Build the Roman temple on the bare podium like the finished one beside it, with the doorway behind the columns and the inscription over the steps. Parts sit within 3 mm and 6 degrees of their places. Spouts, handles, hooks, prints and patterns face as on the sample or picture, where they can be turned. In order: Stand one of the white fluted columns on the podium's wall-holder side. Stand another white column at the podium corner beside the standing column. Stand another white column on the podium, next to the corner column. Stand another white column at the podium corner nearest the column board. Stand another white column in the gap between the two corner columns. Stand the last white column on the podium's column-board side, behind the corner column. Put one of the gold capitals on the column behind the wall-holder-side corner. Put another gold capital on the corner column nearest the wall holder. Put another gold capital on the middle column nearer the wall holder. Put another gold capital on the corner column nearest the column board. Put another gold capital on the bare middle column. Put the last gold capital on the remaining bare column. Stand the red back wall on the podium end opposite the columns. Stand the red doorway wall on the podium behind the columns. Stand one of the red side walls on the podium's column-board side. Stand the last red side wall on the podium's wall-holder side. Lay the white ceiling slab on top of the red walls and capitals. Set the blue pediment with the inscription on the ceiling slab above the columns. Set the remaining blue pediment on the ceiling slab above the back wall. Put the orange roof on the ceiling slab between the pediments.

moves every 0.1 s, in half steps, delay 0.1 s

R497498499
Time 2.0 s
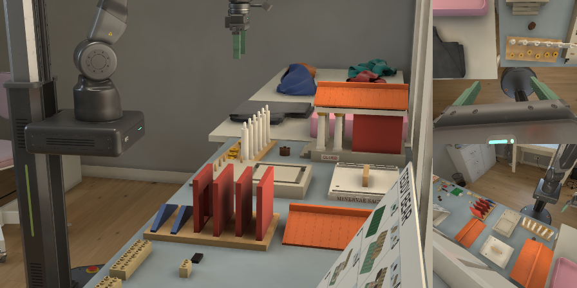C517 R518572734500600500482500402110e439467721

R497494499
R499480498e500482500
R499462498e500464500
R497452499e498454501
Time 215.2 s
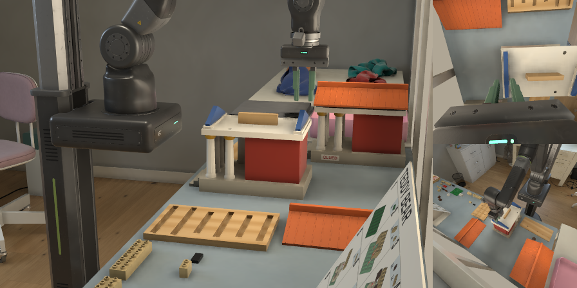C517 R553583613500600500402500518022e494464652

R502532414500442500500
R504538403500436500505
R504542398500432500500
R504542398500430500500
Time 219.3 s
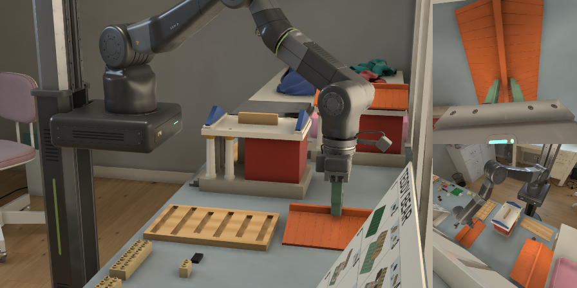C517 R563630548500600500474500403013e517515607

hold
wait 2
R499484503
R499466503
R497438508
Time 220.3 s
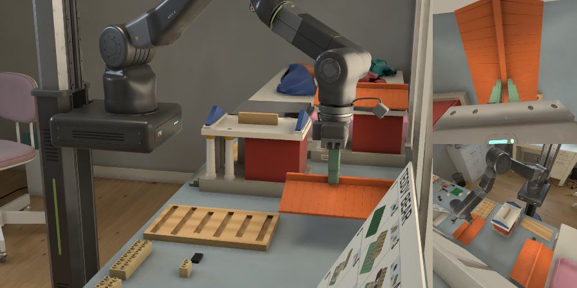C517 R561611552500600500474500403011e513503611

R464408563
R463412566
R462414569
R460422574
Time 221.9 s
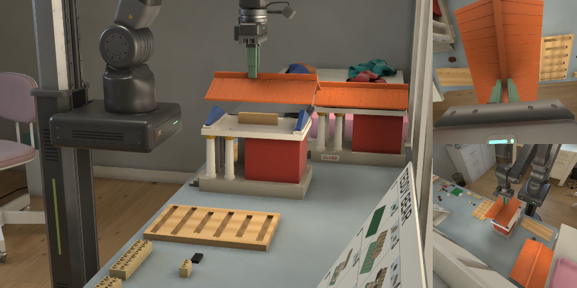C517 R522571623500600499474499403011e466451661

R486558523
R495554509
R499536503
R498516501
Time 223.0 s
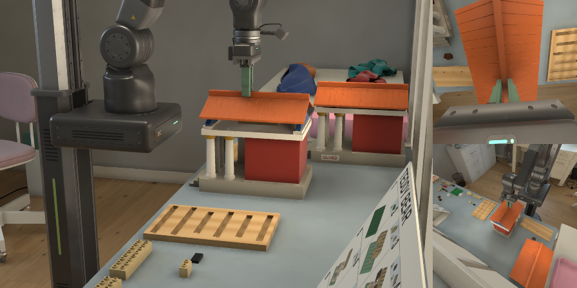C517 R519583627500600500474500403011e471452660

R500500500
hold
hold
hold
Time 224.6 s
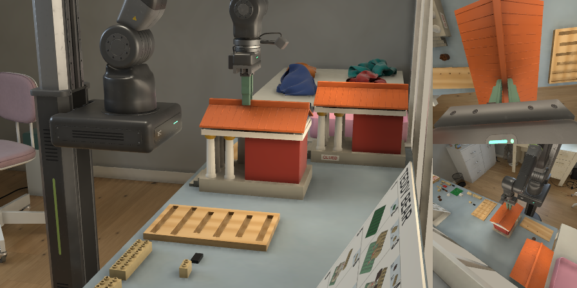C517 R520588627500600500474500403011e476454659

hold
hold
hold
hold
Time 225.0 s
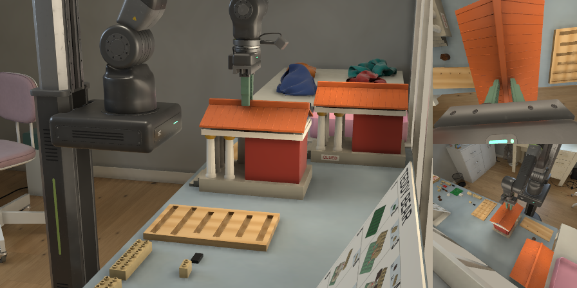C517 R519588627500600501475501403023e476454658

hold
R498486501
R496470502500502500531
R488446507
R478430514497500499540
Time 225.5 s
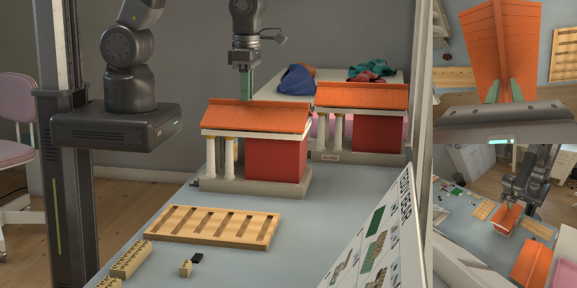C517 R519584627500600501474501404023e473453659

R468424518497498499540
R465430519500500500540
R471446514501500502540
R482466510501500502540
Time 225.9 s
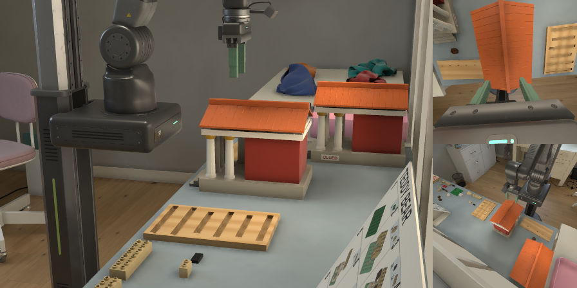C517 R513569631501600500474500403063e456448666

R493484505500500500540
R499496503500500500536
R500500500
hold
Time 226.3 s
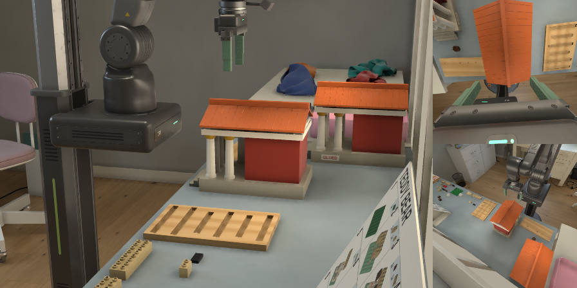C517 R511566632500600500474500403109e450447667

hold
hold
hold
hold
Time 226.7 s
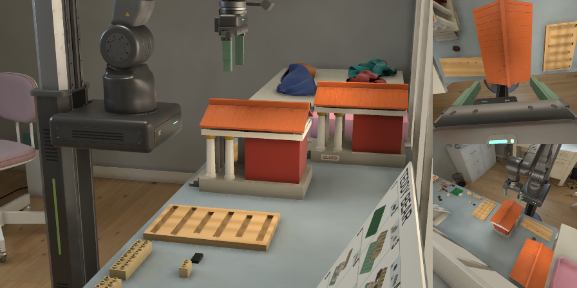C517 R511566631500600500474500403109e450448667

hold
hold
hold
hold
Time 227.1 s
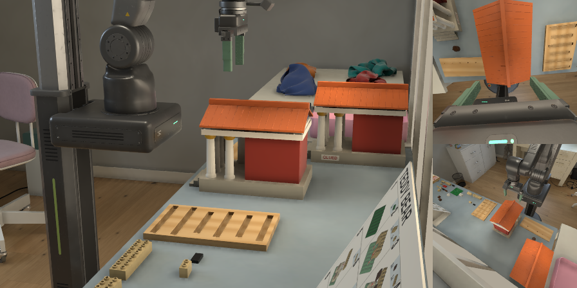C517 R511566631500600500474500403109e450448667

done
